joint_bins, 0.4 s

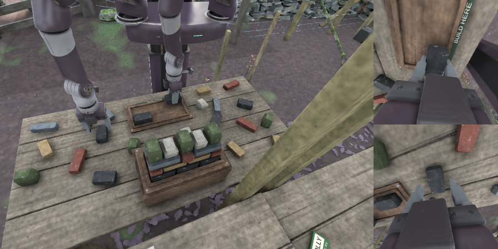R joints 33 63 12 101 -1 4 -33, 361 -384 864, 0 0 -100, 1 -100 0, 68. L joints -55 53 31 104 1 -9 -28, 220 -42 855, 0 1 -100, -99 -13 0, 45. Torso joints 854. Base. Camera 878 -183 1513, -58 20 -79, 23 97 8

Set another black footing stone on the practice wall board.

128 128 128 128 128 128 128 185 129 139 129 118 127 125 130 98 128 128 128 128
